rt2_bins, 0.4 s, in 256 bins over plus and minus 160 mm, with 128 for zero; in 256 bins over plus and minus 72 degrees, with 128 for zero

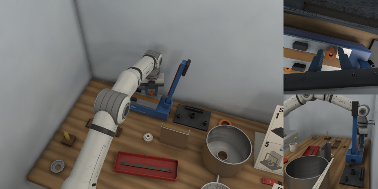R 774 -72 93, 0 0 -100, 25 -97 0, 35. Camera -16 -270 1062, 61 19 -77, 29 -96 -1

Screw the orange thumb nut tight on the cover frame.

0 128 128 128 127 128 196 174
